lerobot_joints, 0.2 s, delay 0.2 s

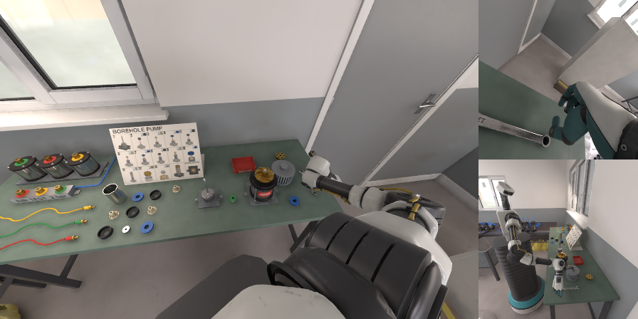R joints -27 63 86 30 -84 130, 186 -678 35, -2 -4 -100, -55 -83 4, 12, tips 17 28 107, 17 66 108, 7 44 74, -10 40 66, -21 39 59. Torso joints 412. Base. Head -35 45. Camera 58 -50 717, 57 -40 -71, -57 -82 0
{"j1.pos": -27.0, "j2.pos": 62.7, "j3.pos": 85.9, "j4.pos": 30.5, "j5.pos": -83.9, "j6.pos": 130.2, "grip.pos": 12, "thumb_x.pos": 17.0, "thumb_y.pos": 27.9, "thumb_z.pos": 106.9, "index_x.pos": 17.4, "index_y.pos": 65.9, "index_z.pos": 108.0, "middle_x.pos": 6.6, "middle_y.pos": 43.7, "middle_z.pos": 74.0, "ring_x.pos": -9.8, "ring_y.pos": 40.0, "ring_z.pos": 66.5, "little_x.pos": -21.1, "little_y.pos": 39.4, "little_z.pos": 59.4, "t1.pos": 411.7, "forward.pos": 0.0, "left.pos": 0.0, "turn_left.pos": 0.0, "pan.pos": -35.0, "tilt.pos": 45.0}

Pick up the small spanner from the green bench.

{"j1.pos": -27.8, "j2.pos": 63.3, "j3.pos": 87.0, "j4.pos": 30.9, "j5.pos": -84.3, "j6.pos": 131.2, "grip.pos": 12, "thumb_x.pos": 17.0, "thumb_y.pos": 28.1, "thumb_z.pos": 106.8, "index_x.pos": 17.4, "index_y.pos": 66.0, "index_z.pos": 108.1, "middle_x.pos": 6.6, "middle_y.pos": 43.7, "middle_z.pos": 74.0, "ring_x.pos": -10.1, "ring_y.pos": 40.0, "ring_z.pos": 66.8, "little_x.pos": -21.5, "little_y.pos": 39.4, "little_z.pos": 58.7, "t1.pos": 411.7, "forward.pos": 0.4, "left.pos": -21.6, "turn_left.pos": 7.9, "pan.pos": -35.0, "tilt.pos": 45.0}
